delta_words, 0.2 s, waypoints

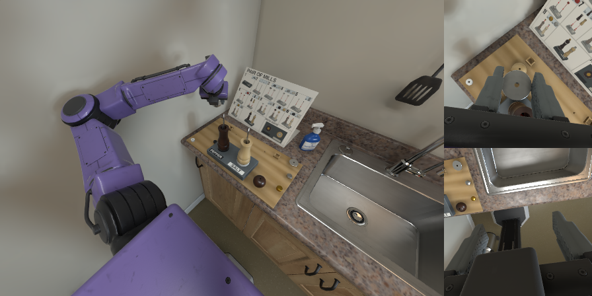R 480 116 170, 0 100 0, 75 0 -66, 94. L -22 328 551, 5 76 65, 100 0 -7, 40. Base. Head 41 49. Camera 603, 0 75 66, 100 0 0

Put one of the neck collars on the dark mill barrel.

R right 0 tipaway 0 L right 25 up 9 near 49 tipnear 1 ccw 1 close 10 B500500500
